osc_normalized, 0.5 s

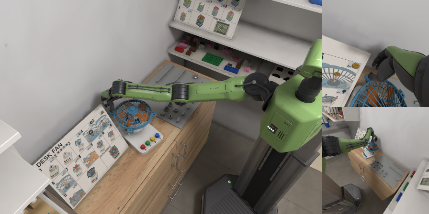R 526 -681 1002, 2 0 -100, 9 -100 0, 26, tips 15 25 125, 24 66 125, 6 66 125, -10 40 66. Base. Camera 849 234 2041, -39 -54 -74, -82 58 1

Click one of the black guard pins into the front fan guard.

[-0.002, 0.014, -0.042, 0.000, 0.021, 0.062, 0.75, -0.003, 0.010, -0.007, 0.000, 0.000, 0.000, 0.000, 0.000, 0.000, 0.000, 0.000, 0.000, 0.000, 0.000, 0.000]
